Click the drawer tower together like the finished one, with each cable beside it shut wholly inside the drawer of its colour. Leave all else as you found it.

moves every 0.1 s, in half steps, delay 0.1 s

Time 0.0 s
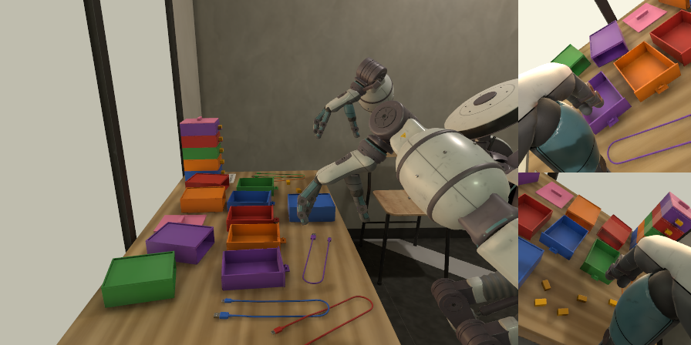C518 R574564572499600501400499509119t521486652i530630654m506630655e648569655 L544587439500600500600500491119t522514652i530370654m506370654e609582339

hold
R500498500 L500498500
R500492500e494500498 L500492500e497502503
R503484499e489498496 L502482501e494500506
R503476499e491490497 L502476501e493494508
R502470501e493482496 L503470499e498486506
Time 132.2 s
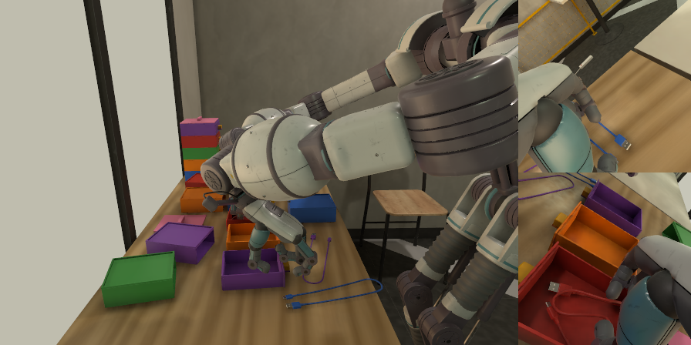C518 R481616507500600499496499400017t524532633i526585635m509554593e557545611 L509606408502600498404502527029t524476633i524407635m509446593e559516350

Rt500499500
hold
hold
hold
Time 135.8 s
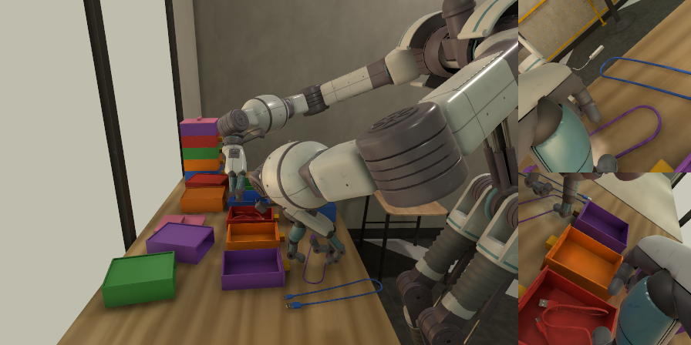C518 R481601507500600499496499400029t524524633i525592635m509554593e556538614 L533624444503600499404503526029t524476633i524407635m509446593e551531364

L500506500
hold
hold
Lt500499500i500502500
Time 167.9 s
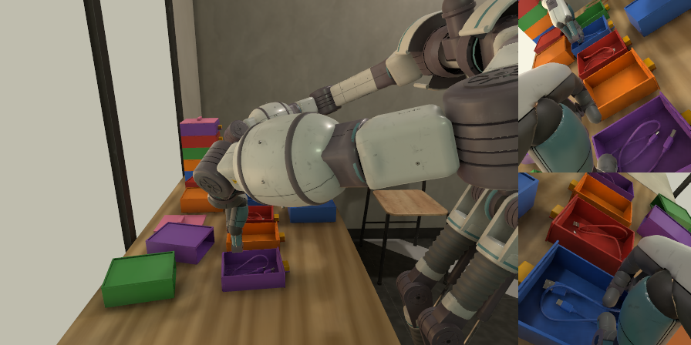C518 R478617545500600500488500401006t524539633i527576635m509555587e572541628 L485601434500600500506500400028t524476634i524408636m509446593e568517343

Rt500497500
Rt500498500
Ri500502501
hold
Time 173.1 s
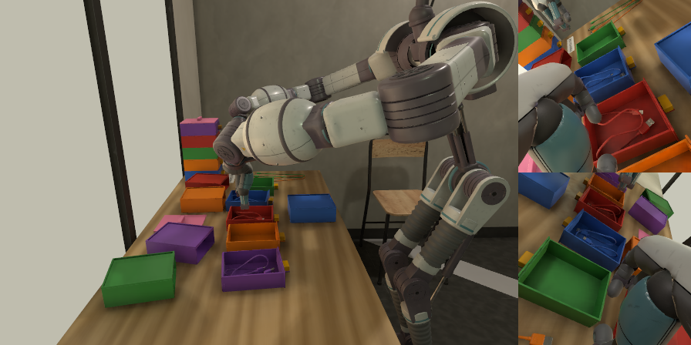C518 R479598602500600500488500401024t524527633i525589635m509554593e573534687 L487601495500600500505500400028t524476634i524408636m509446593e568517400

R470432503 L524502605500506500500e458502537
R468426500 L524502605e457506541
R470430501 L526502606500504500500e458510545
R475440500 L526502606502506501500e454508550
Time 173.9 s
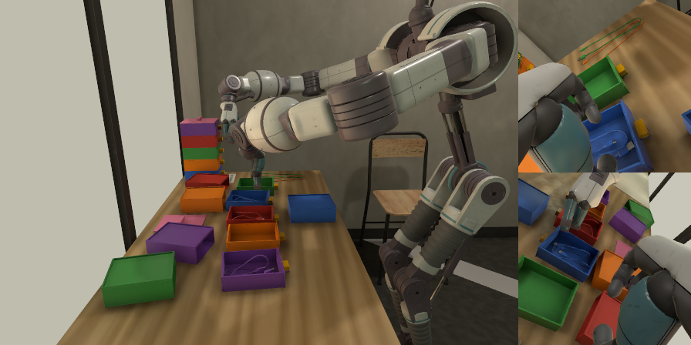C518 R470576602500600500488500401024t524527633i525589635m509554593e566525684 L497602539501600499497499400028t524476634i524408636m509446593e550520418

L525502607502506501500e455506567
L526504606e457510572
R500498500 L524500605502504501500e460508575
L525500607502506501500e462508578
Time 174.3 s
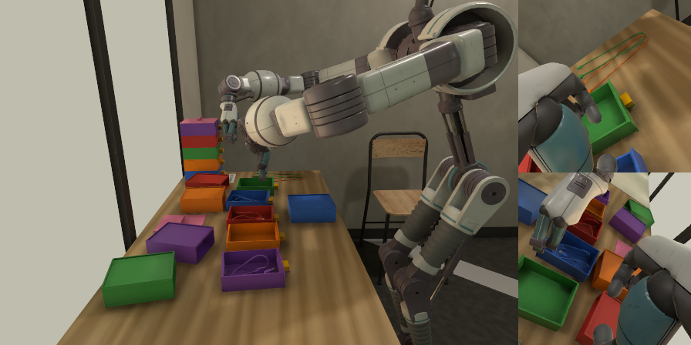C518 R470576602500600500488500401024t524527633i525589635m509554593e566525684 L503602562501600500493500400028t524476634i524408636m509446593e540522433

L525502607500506500500e464510583
L526504606500506500500e467512586
L524502605501506503500e469508587
L526504606501506503500e472510590
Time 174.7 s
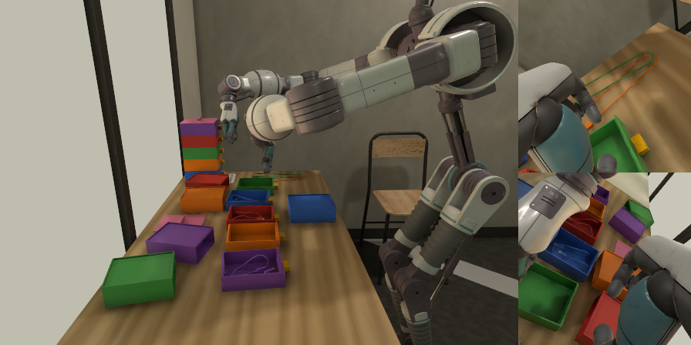C518 R470576603500600500488500401024t524527633i525589635m509554593e566525684 L508603584501600500489500401028t524476634i524408636m509446593e532524451

L526502606502506501500e477510594
L525498607502504501500e481508595
L526502606502504501500e485510596
L526504606500506500500e489510597
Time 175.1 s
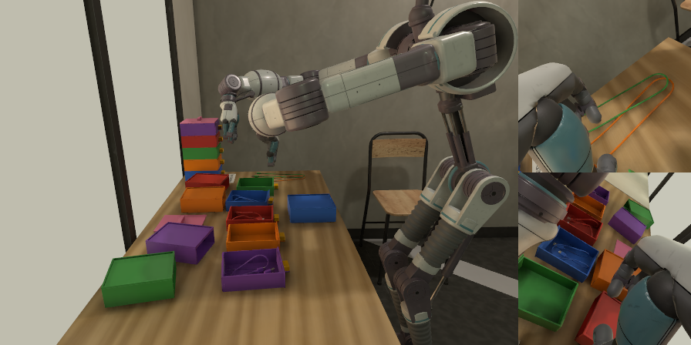C518 R470576602500600500488500401024t524527633i525589635m509554593e566525684 L513603607501600500485500401028t524476634i524408636m509446593e527525470

L522500604499506502500e493508599
L523500596501504503500e498508590
L522502581502504501500e503506575
L511500548
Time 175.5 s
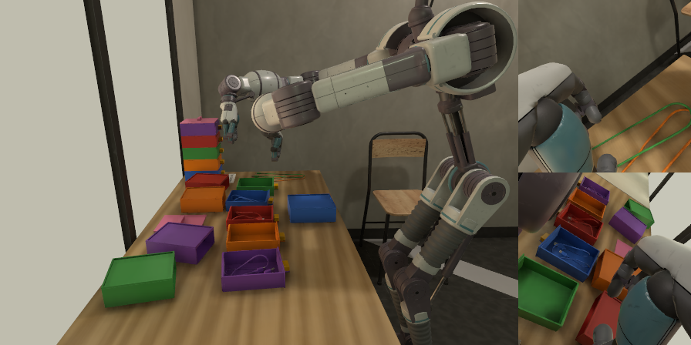C518 R470577603500600500488500401024t524527633i525589635m509554593e566525684 L518604628500600499481500402028t524476634i524408636m509446593e525527491

hold
hold
hold
hold
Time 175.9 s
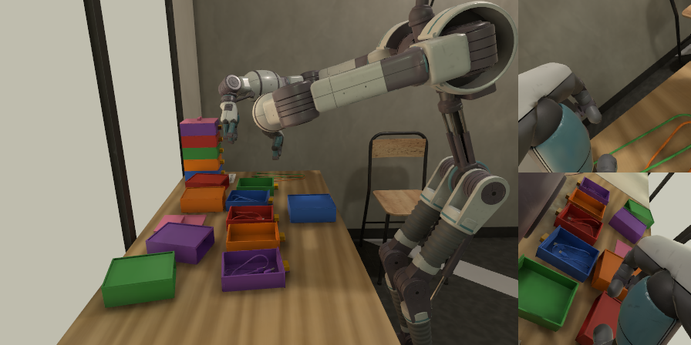C518 R470576602500600500488500401024t524527633i525589635m509554593e566525684 L519604631501600500481500402028t524476634i524408636m509446593e526528497

hold
R501500503 L501500503
R499500502 L501500503
R499500502
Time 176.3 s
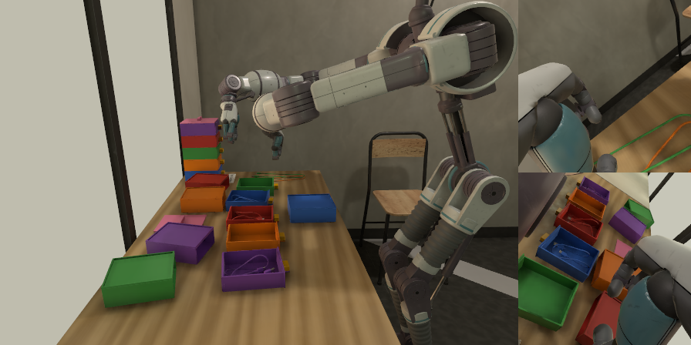C518 R470576603500600500488499401024t524527633i525589635m509554593e566525684 L519604632500600500481500402028t524476634i524408636m509446593e526528497

hold
hold
L483516501502498501500
L465534503502496501500
L453548503502494501500
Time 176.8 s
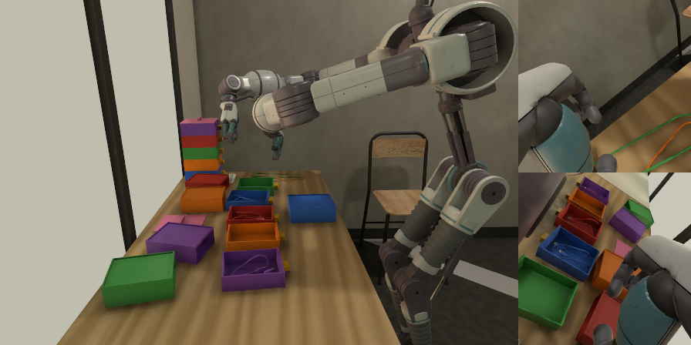C518 R470576603500600500488499401024t524527633i525589635m509554593e566525684 L518605632500600501481501402028t524476634i524408636m509446593e526529497

L451552503502492501500
L453550501502492501500
L464546501502494501500e508524513
L478536501
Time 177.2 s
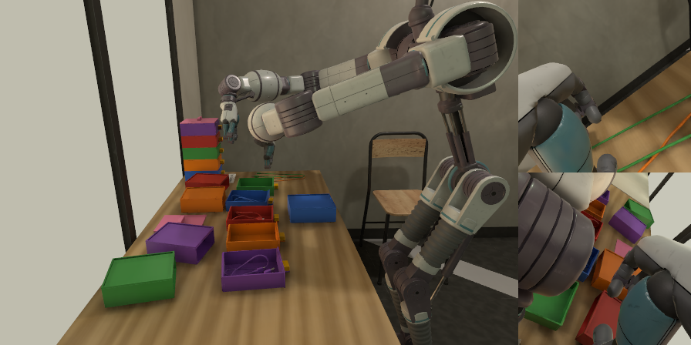C518 R470576603500600500488500401024t524527633i525589635m509554593e566525684 L508615633501600502486502401028t524476634i524408636m509446593e529536500

L489534501
L496532501
L502530501
L516522501
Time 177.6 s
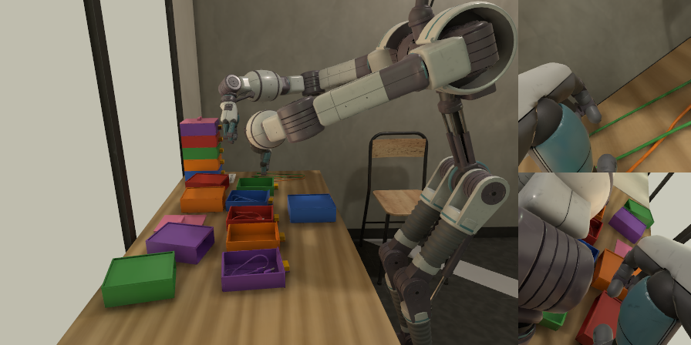C518 R470576603500600500488500401024t524527633i525589635m509554593e566525684 L505622633500600502487502401028t524476634i524408636m509446593e530540502

L530512504
L540502507e497494495
L546500507e497492497
L546500507i500500499e497494497
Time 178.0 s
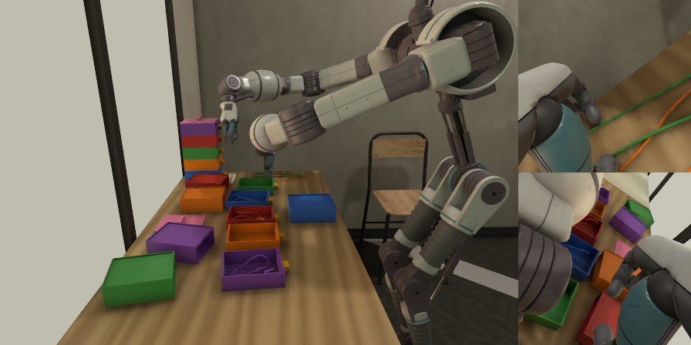C518 R470576603500600500488500401024t524527633i525589635m509554593e566525684 L510625634500600502487502401028t524476634i524408635m509446593e531541502

L546502507e499496497
L548500508t501501500e499498497
L548500508e500498500
L542504508e500502500
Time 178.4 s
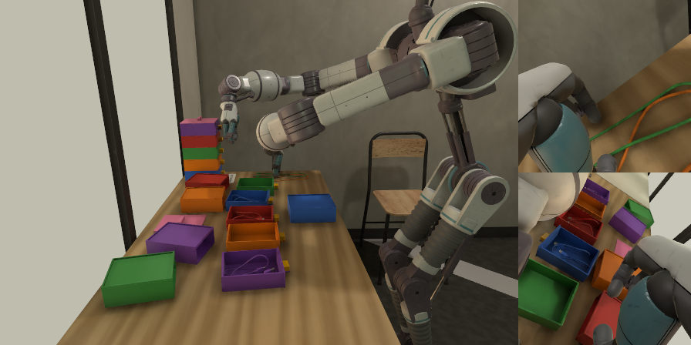C518 R470576603500600499488499401024t524527633i525589635m509554593e566525684 L520625635500600502487502401028t524476633i525408635m509446593e530540501

L534504507t501500500e500502500
L520504502
hold
L502504501
